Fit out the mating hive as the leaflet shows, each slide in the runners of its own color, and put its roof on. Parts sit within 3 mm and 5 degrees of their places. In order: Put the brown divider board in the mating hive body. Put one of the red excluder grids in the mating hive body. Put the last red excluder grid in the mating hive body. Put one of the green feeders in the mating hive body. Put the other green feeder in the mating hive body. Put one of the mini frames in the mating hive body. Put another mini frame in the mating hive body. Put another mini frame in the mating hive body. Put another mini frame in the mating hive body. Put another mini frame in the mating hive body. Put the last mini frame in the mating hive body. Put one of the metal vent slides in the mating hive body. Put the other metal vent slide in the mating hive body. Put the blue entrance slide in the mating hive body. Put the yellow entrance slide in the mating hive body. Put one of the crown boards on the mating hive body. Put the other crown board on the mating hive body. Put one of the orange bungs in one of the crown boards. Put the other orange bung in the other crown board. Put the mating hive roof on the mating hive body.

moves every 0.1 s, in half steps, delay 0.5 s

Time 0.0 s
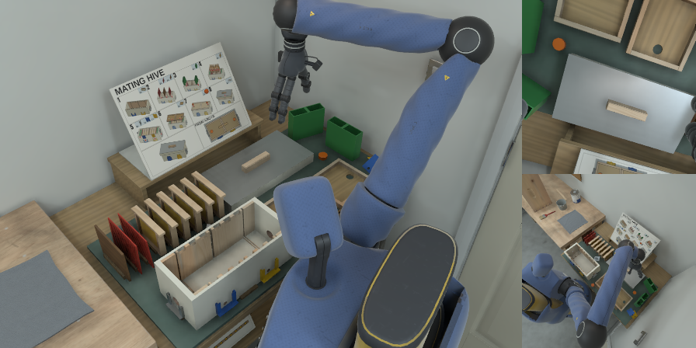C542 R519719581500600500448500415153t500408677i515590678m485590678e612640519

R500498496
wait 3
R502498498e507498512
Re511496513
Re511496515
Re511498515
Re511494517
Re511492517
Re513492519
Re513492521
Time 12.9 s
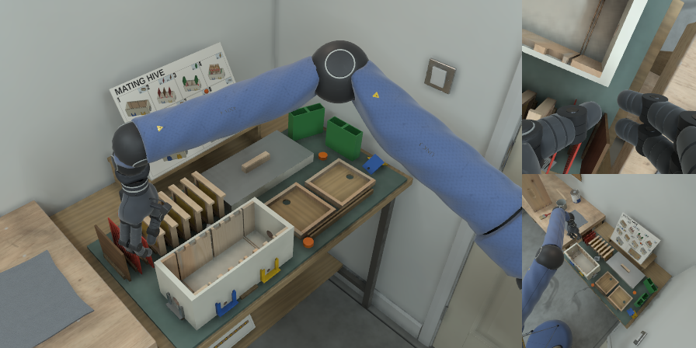C542 R418746466498600494449494414014t500481677i515517678m485517678e533628465

R440520534498520506500e448582467
R453516525500516504500e461580478
R471510516500510504500
R488502505
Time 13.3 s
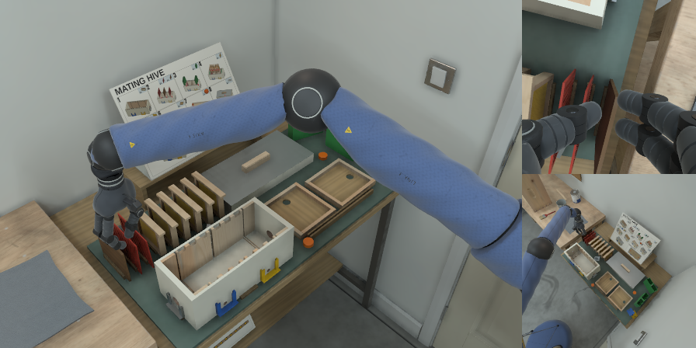C542 R403751475497600494436494423014t500481677i515517678m485517678e519636450

hold
hold
hold
hold
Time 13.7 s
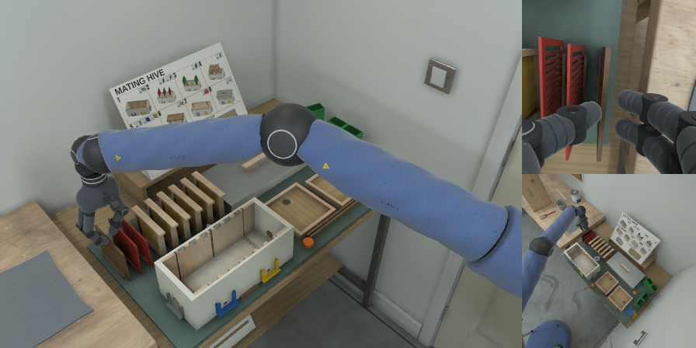C542 R392756481496600494428493431014t500481677i515517678m485517678e511648444

R504504502
R506510504
R508518505
R510522507498502500500
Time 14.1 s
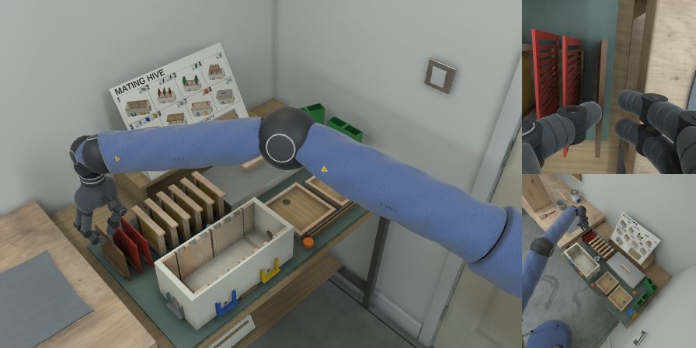C542 R391756481495600494428492431014t500481677i515517678m485517678e511648444

R508522505
R506518502
R504512498
R504506498
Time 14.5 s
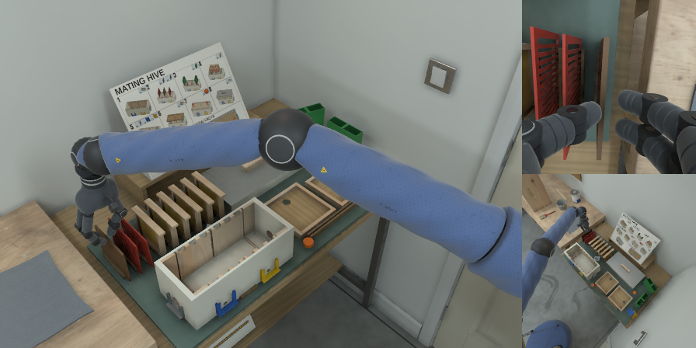C542 R392758482495600494428492431014t500481677i515517678m485517678e511650445

R504500498
hold
hold
R504496498
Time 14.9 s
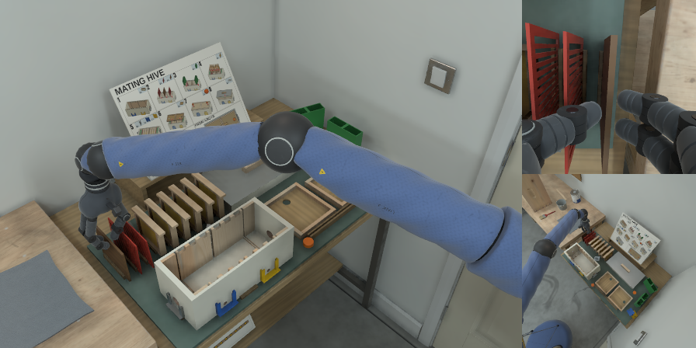C542 R392763483495600493427492432014t500481677i515517678m485517678e511653447

hold
hold
R506494496
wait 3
Rt500504500i500496500m500496500
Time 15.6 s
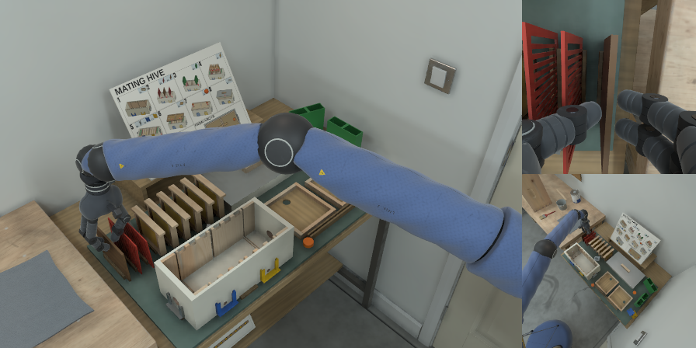C542 R392764483495600493427492432014t500481677i515517678m485517678e511653447

Rt500505500i500495500m500495500
Rt500505500i500495500m500495500
Rt500505500i500494500m500494500
Rt500505500i500494500m500495500
Rt500501499i500499499m500499499
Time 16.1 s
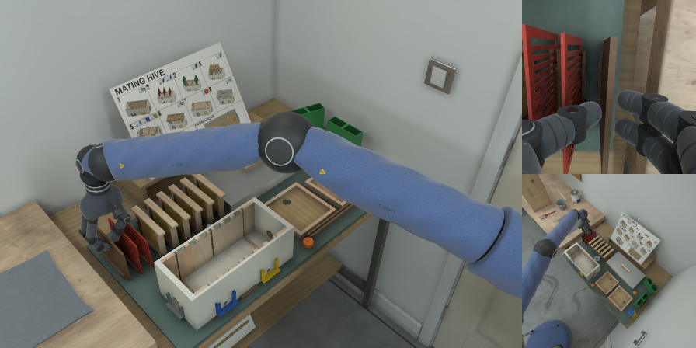C542 R392764483495600493427492432013t500482677i515517678m485517678e511653447

Rt500506497i500496498m500496498
Rt500512494i500492496m500492496
Rt500515493i500489495m500489495
hold
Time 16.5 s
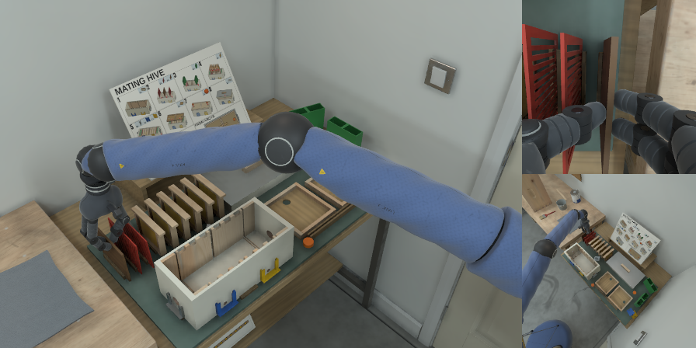C542 R392764483495600493427492432004t500486677i515512679m485512679e511652447

Ri500489495m500489495
R504490498
R504482498
R504466498
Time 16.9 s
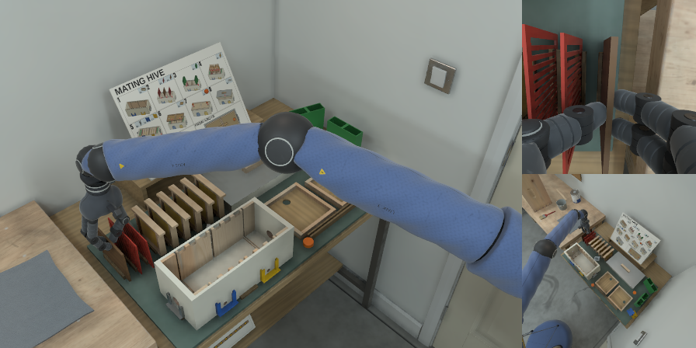C542 R392764483495600493427492432001t500488676i515511678m485511678e511653447

R504450500
R504430498
R506416498
R508408498
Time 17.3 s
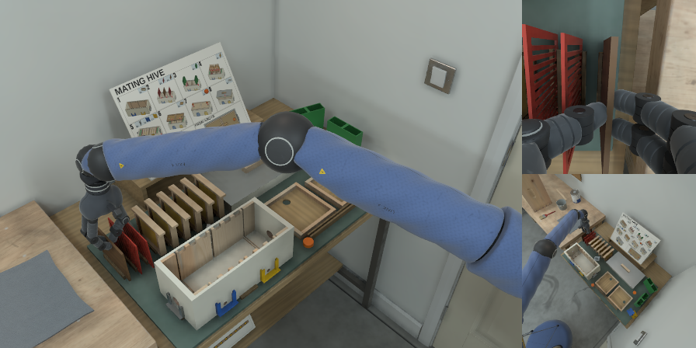C542 R392763483495600493427492432001t500488676i515511678m485511678e511652447

R512410497
R530418496
R550426495
R564438494
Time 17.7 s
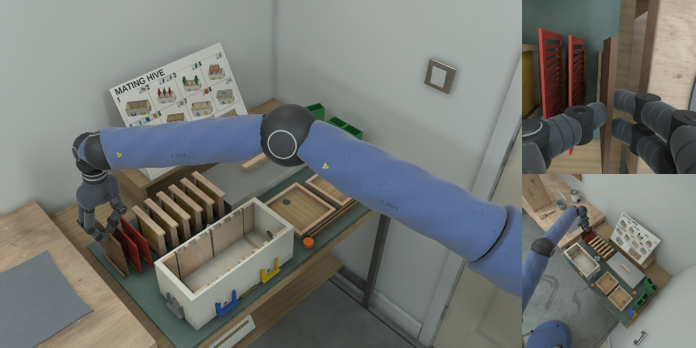C542 R392750483494600493427491432001t500488676i515511678m485511678e513645445

R572454493e540454530
R576468493e545462539
R578476491e549464541
R582482493e553466539
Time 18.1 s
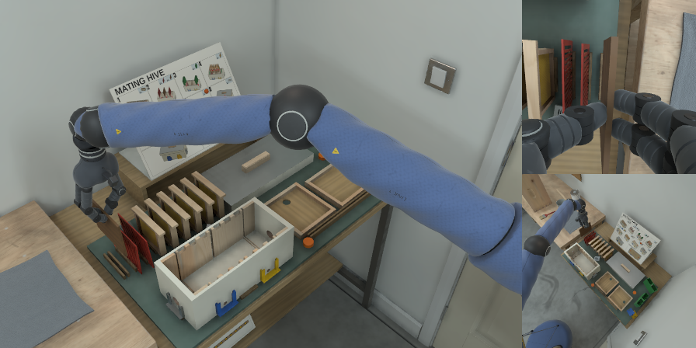C542 R398733482494600493427491432001t500488676i515511678m485511678e519632446

R586486493
R586490493
R588492490e557484552
R592496490500502498500e560488554
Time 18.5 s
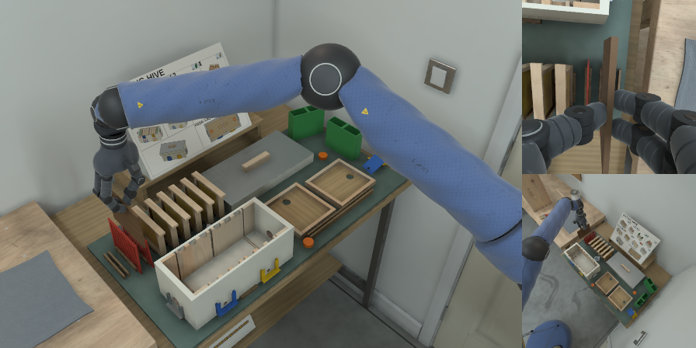C542 R413726481493600493428491432001t500488676i515511678m485511678e533618456

R592496490
R596498490
R598498490
R597498488
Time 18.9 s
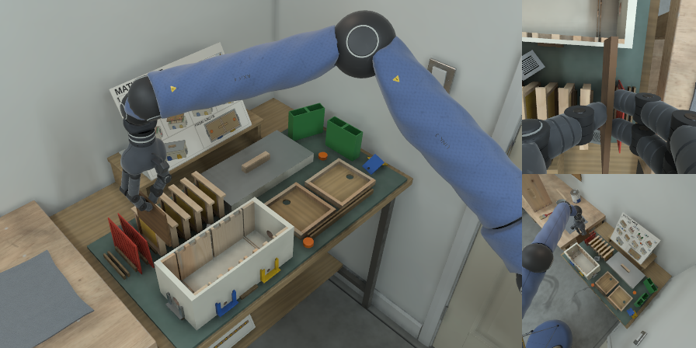C542 R433724479493600494428491432001t500488676i515511678m485511678e549609468

R599500488
R598508490e562494532
R590520490e554498529
R562518492e529506520
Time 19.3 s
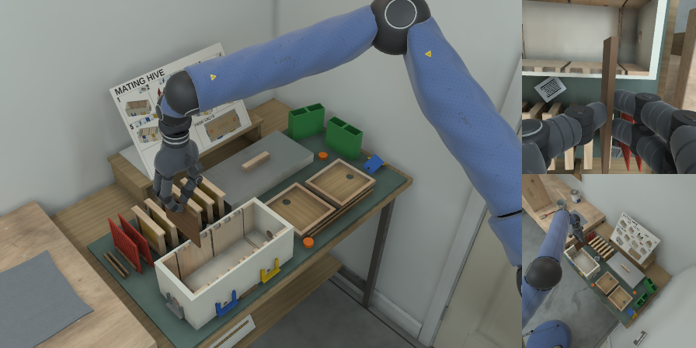C542 R450724478493600494427491432001t500488676i515511678m485511678e567605480

R528508496
hold
hold
hold
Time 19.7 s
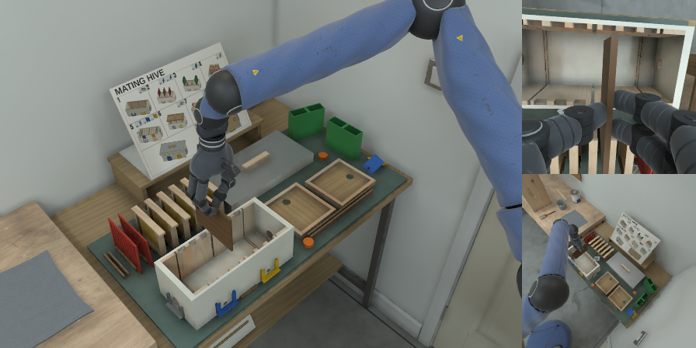C542 R470726476493600494427491432001t500488676i515511678m485511678e583603488

hold
hold
R504494500
hold
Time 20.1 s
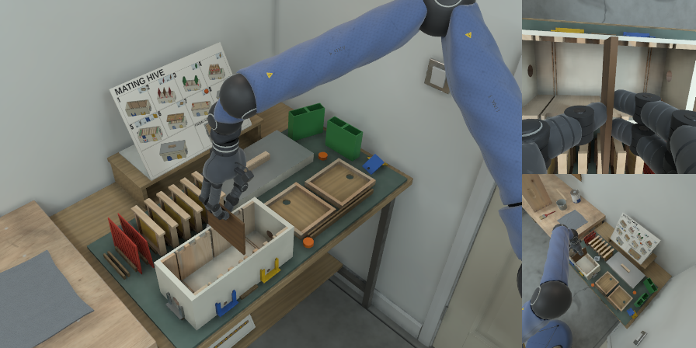C542 R473728475494600494427491432001t500488676i515511678m485511678e585603490

hold
R502498500
R502498498498500498500
R500500498496500496500
R498504498496500496500
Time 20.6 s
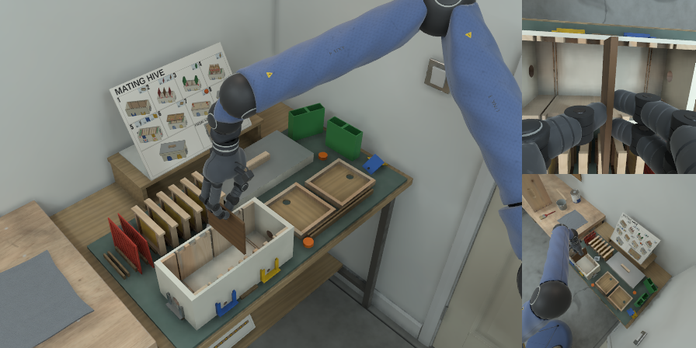C542 R473728476494600494427491432001t500488676i515511678m485511678e585603490

R498506498494500496500
R498504496494498496500
R500504498
R502504498
R502504500
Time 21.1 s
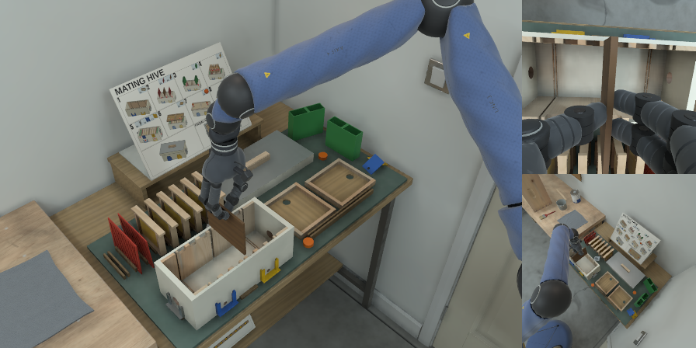C542 R472728476496600492427492432001t500488676i515511678m485511678e583604489

R500502504
R496502506
R496500506
R500502502502500502500
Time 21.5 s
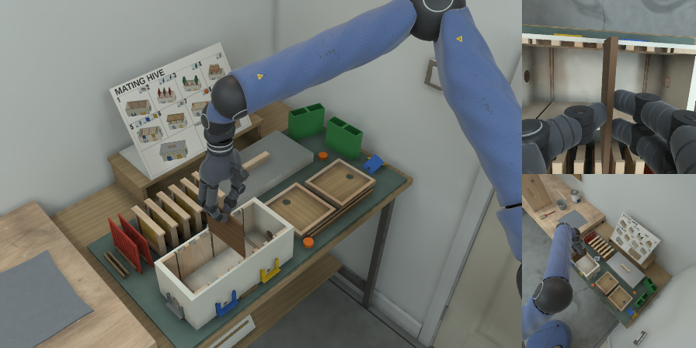C542 R472730475498599489427491432001t500488676i515511678m485511678e581606490

R504504498504500504500
R508506494506500506500
R509510491506500506500
R510516493504500506500
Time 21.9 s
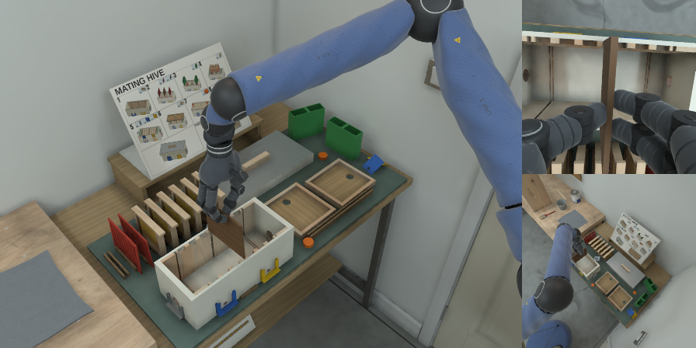C542 R471732476498599489428491432001t500488676i515511678m485511678e580607490

R508522496
R506530496
R504540496
R504552498e475530510
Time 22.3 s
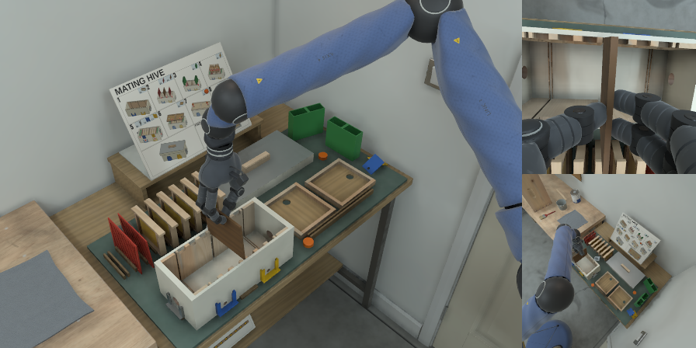C542 R471734476496600492428491431001t500488676i515511678m485511678e582607491

R504558500
R504560500
R504558500
R504548500
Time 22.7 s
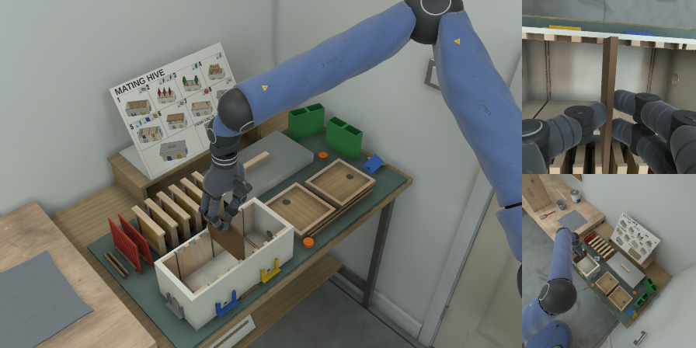C542 R472740475494600493428491431001t500488676i515511678m485511678e581611494

R502536500
R502522500
R502510500
R502502500
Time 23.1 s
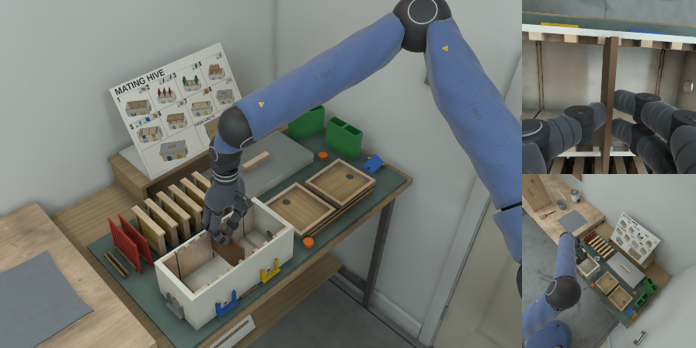C542 R472753475494600493428491431001t500488676i515511678m485511678e577618496

hold
hold
Rt500507497i500494498m500495498
Rt500499500i500499500m500499500
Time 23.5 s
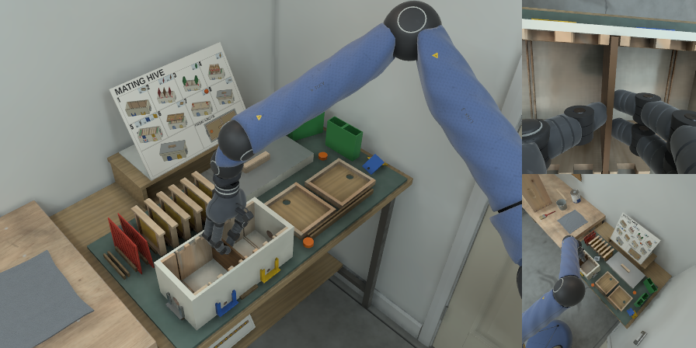C542 R472761475494600493428491431001t500488676i515511678m485511678e575621498

Rt500498500i500501500m500501500
Rt500497500i500503500m500503500
Rt500497500i500504500m500504500
Rt500497500i500504500m500504500
hold
Rt500498500i500502500m500502500
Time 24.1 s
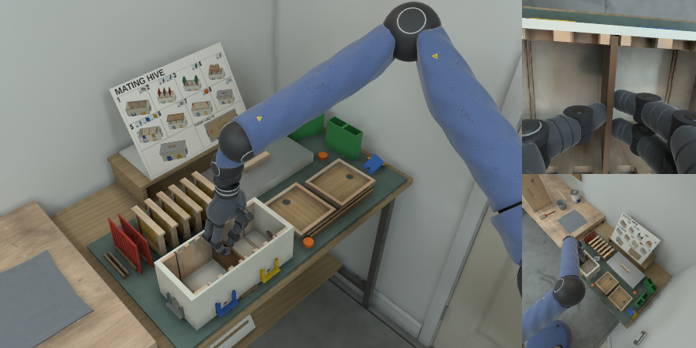C542 R472761475494600493428491431004t500486676i515512678m485512678e575622498

R502490498
R502482498i500501500m500501500
R504466498
R504448498e503478486
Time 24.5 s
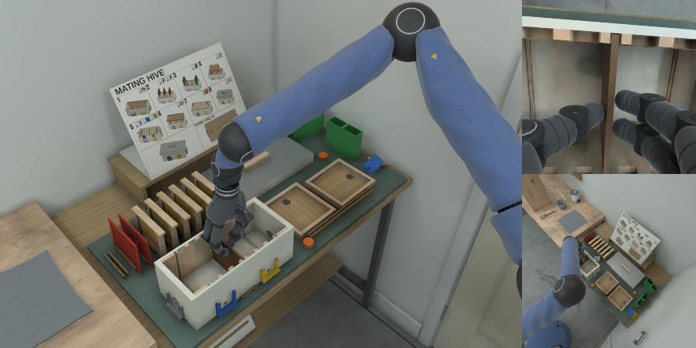C542 R472761475494600493428491431011t500483676i515516678m485516678e575622498

R484442503
R450450509
R425468517
R415486517e424532477
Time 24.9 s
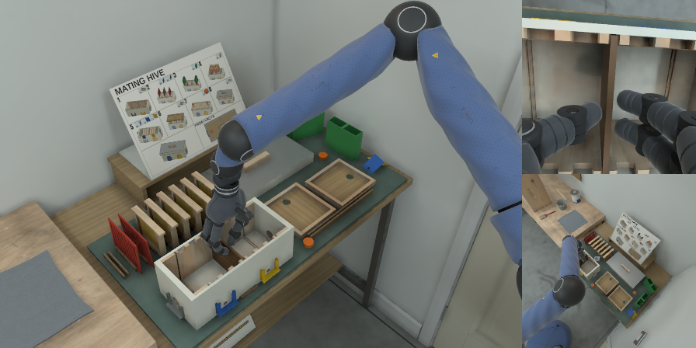C542 R472758475494600493428491431013t500482676i515517678m485517678e576620497

R415492517e422536475
R421496515502500500500e424532469
R425496515e424528463
R427498513e425528459
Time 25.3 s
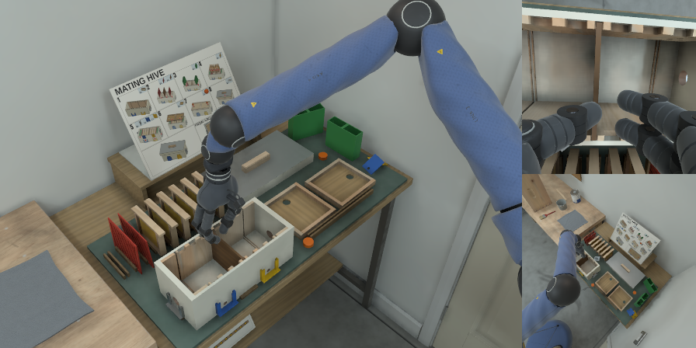C542 R463748477494600493428491431013t500482676i515517678m485517678e571617492

R429502513e429530458
R429504513e429534456
R429504515e429534452
R431504514
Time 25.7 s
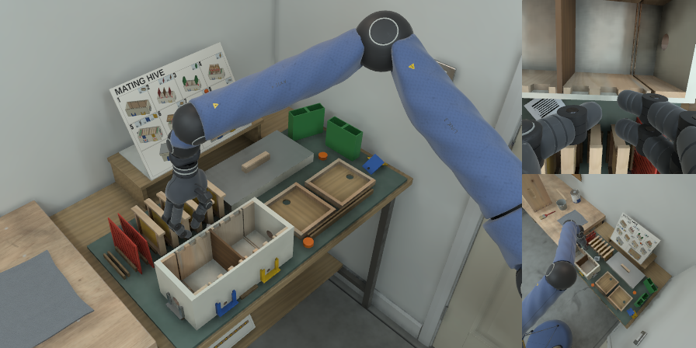C542 R444748480496600493428492431013t500482676i515517678m485517678e556622485

R433504512e430536444
R433504512e430534436
R433504512e430538432
R433506512e432548436
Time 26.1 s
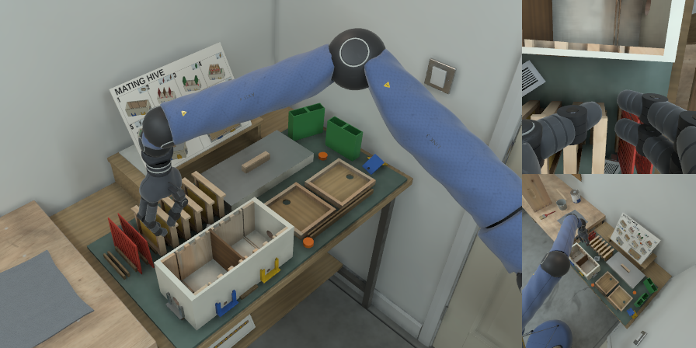C542 R428750483496600493428492431013t500482676i515517678m485517678e541627475

R433514512e434562442
R437520512e441574454
R458518509
R484504503500498504500
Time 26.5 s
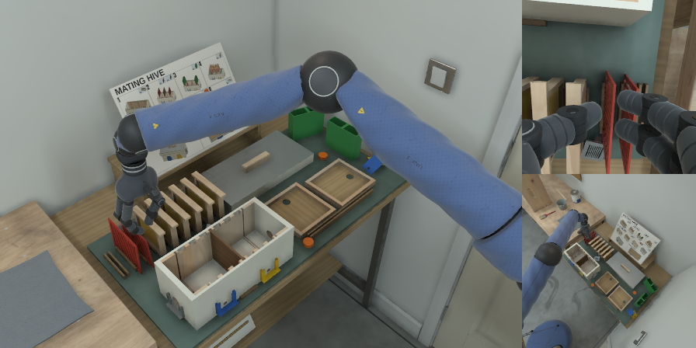C542 R413752486496600493427492432014t500482676i515517678m485517678e528632461

hold
hold
hold
hold
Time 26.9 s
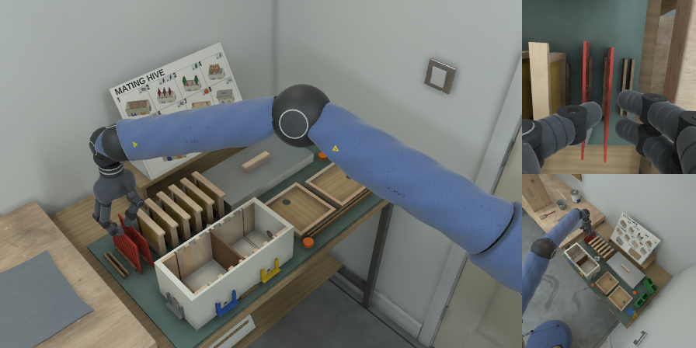C542 R399757489496600493427493432014t500482676i515517678m485517678e516643450

hold
R502498498
R502498498
hold
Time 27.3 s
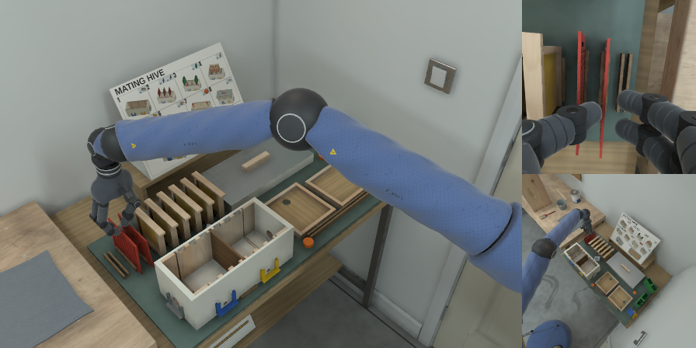C542 R399756489495600493428492431014t500482676i515517678m485517678e517642451

hold
hold
R506502500
R508508501500502500500
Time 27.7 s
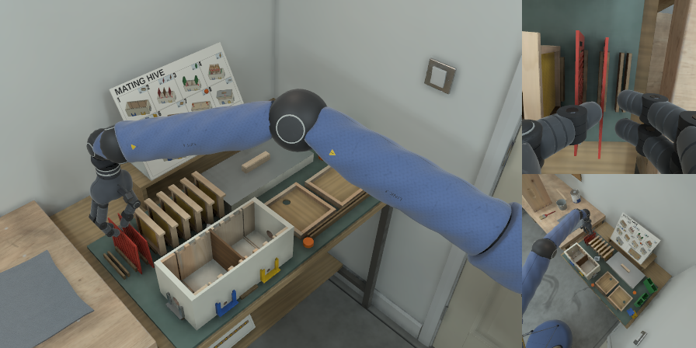C542 R399757489495600493428492431014t500482676i515517678m485517678e517643451

R510516503
R508518503
R508518501
R506516500
R504510500
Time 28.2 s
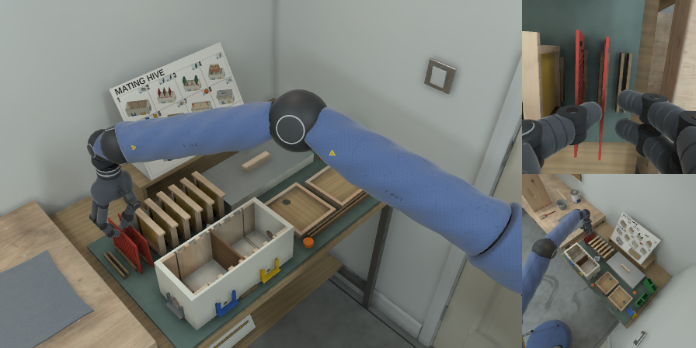C542 R399758489495600493428492431014t500482676i515517678m485517678e517643451

R504504498
R504500498
hold
hold
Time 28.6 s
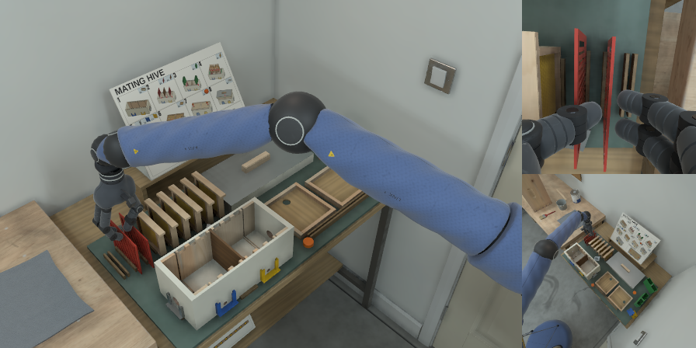C542 R400763490495600493427492432014t500482676i515517678m485517678e516645452

hold
hold
hold
R506492498
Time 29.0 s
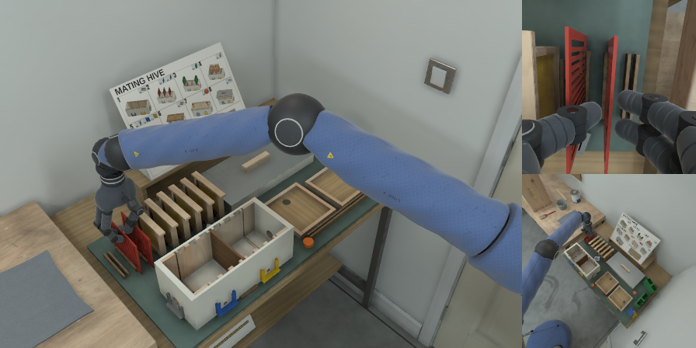C542 R400764490495600493427492432013t500482676i515517678m485517678e516646453

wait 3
Rt500503500i500496500m500496500
Rt500504500i500495500m500495500
Rt500504500i500495500
Rt500504500i500495500m500495500
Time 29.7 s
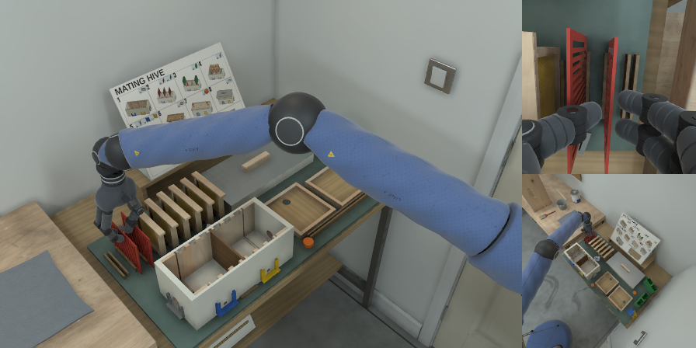C542 R400764490495600493427492432013t500482676i515517678m485517678e517646453

Rt500504500i500495500m500495500
Rt500504500i500495500m500495500
Rt500501500i500499500m500499500
Rt500505498i500496498m500496498
Rt500511495i500492496m500492496
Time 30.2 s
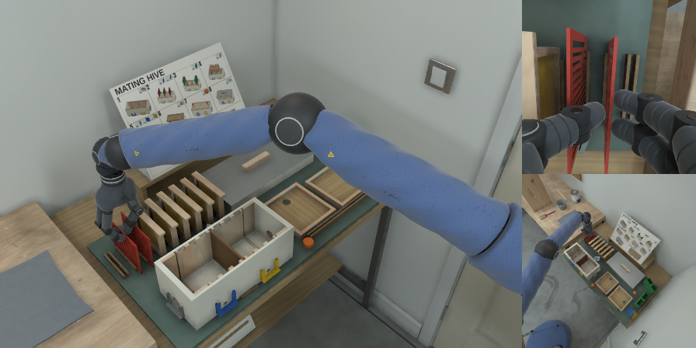C542 R400764490495600493427492432004t500486676i515512678m485512678e516646453

R504490500t500514493i500489495m500490495
R504482498
R504464498t500514494i500489496m500489496
R504446498t500513494i500489495
R504426498
R504412498502502500500
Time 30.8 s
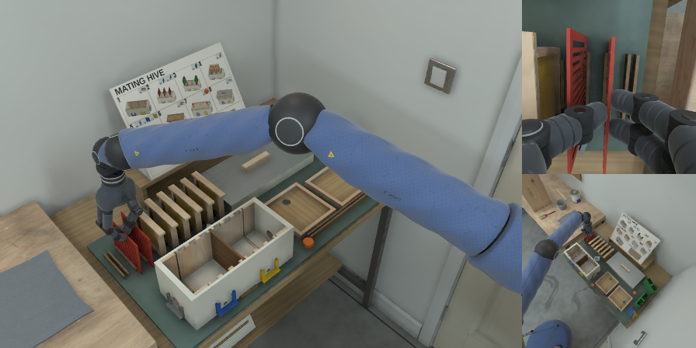C542 R400764490495600493427492432000t500488676i515509678m485509678e517646453

R506406498
R510408495
R527414482500500500500
R548422469
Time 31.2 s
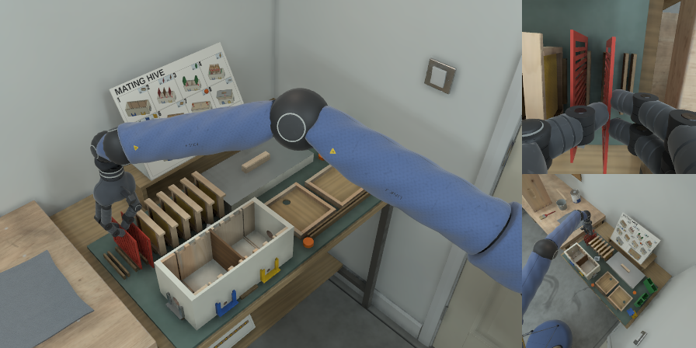C542 R400756490495600493427491432000t500489676i515509678m485509678e518640452

R566438460e543440513
R573456453e546456529
R577472449e549470543
R581480449
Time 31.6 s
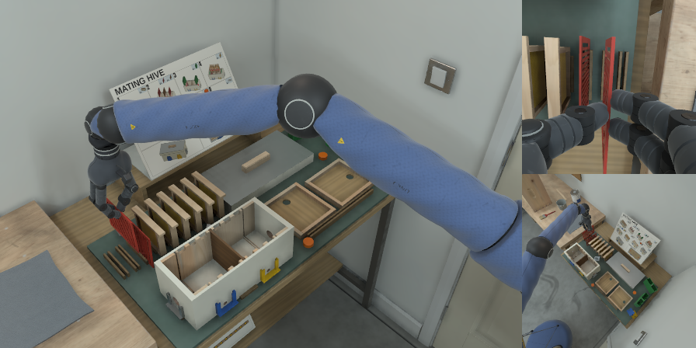C542 R401737489494600494427492432000t500489676i515509678m485509678e523629450

R585486445
R590492440
R592496438
R592500438
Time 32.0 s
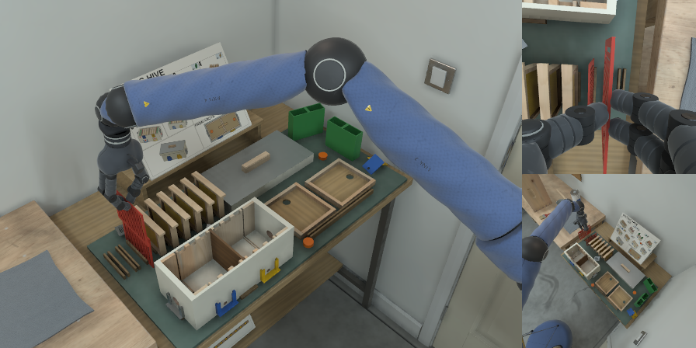C542 R415726481493600494427491432000t500489676i515509678m485509678e537614458

R589508442e548490533
R581522447e538498530
R560522460
R531510478
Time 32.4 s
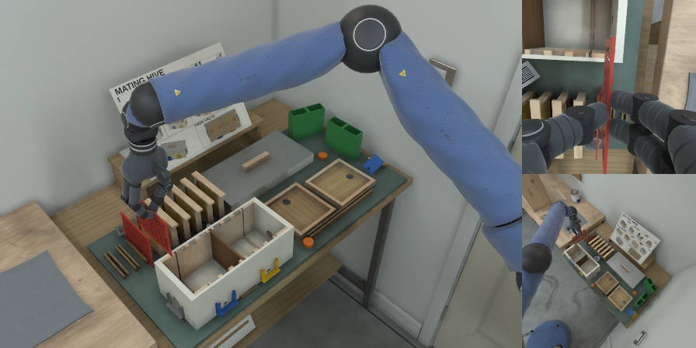C542 R432724469493600494427491432000t500489676i515509678m485509678e553605468

R510500493
hold
hold
hold
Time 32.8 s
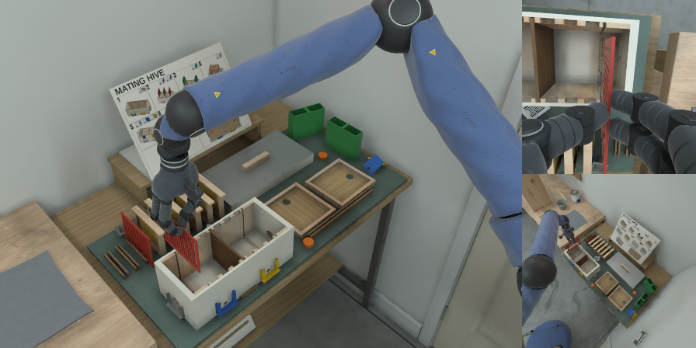C542 R450727457493600494427491432000t500489676i515509678m485509678e564603476

R504496498498500498500
R502498498
R500500498498500496500
R498502498496500496500
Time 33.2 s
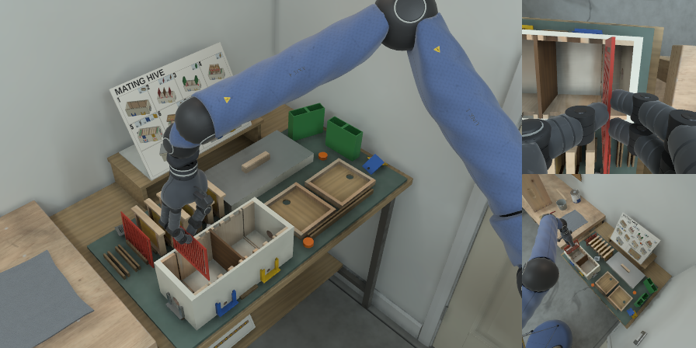C542 R452728456494600494427492432000t500489676i515509678m485509678e564603476

R498502496496500496500
R500502498496500496500
R502504498498500496500
R502506498
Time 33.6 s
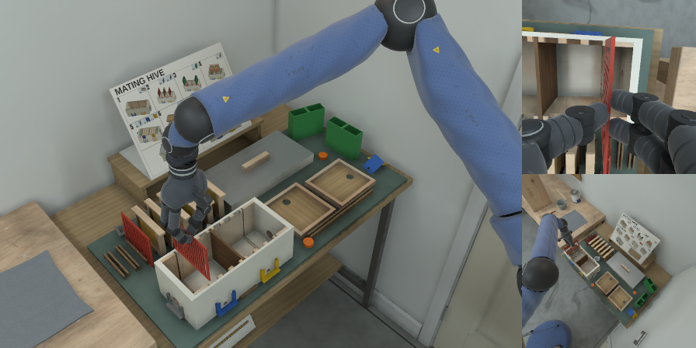C542 R452728456496600493427492432000t500489676i515509678m485509678e563604475

R500506500
R498502504
R499500508
R497498508
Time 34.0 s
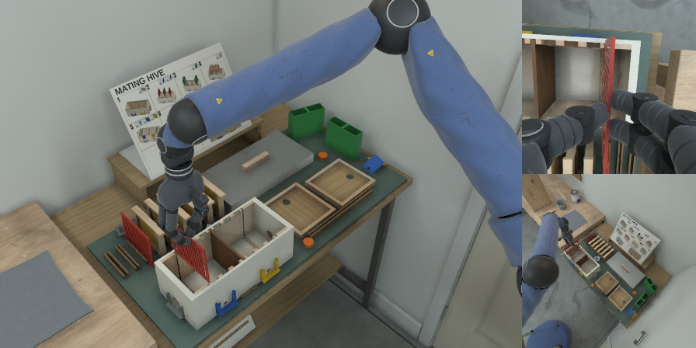C542 R451729455499599490427492432000t500489676i515509678m485509678e560605475

R500502502502500504500
R506506496504500506500
R510508493506500506500
R507508492506500506500
